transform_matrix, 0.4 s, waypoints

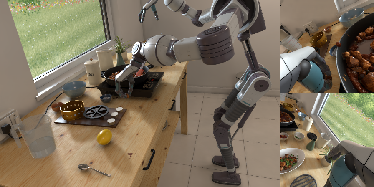R 681 -366 1215, 0 -1 -100, 82 58 -1, 119, tips 21 -14 152, 30 130 154, 6 130 155. L 592 494 940, -3 -2 -100, -79 -62 4, 9, tips 22 -43 152, 30 -72 154, 6 -73 154. Base. Camera 122 1514 1461, 32 -84 -43, -95 -31 -10
right matrix: -0.575 0.818 -0.003 0.681 0.818 0.575 -0.005 -0.366 -0.002 -0.006 -1.000 1.215; gripper: 0.119; thumb: 0.021 -0.014 0.152; index: 0.030 0.130 0.154; middle: 0.006 0.130 0.155
left matrix: 0.617 -0.787 -0.030 0.592 -0.787 -0.616 -0.022 0.494 -0.002 0.037 -0.999 0.940; gripper: 0.009; thumb: 0.022 -0.043 0.152; index: 0.030 -0.072 0.154; middle: 0.006 -0.073 0.154
base: 0.000 0.000 0.000

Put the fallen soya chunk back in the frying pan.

right matrix: -0.575 0.818 -0.003 0.681 0.818 0.575 -0.005 -0.366 -0.002 -0.006 -1.000 1.214
left matrix: 0.616 -0.787 -0.032 0.592 -0.787 -0.616 -0.022 0.494 -0.002 0.039 -0.999 0.951; gripper: 0.000; thumb: 0.022 -0.046 0.152; index: 0.030 -0.070 0.153; middle: 0.006 -0.071 0.153
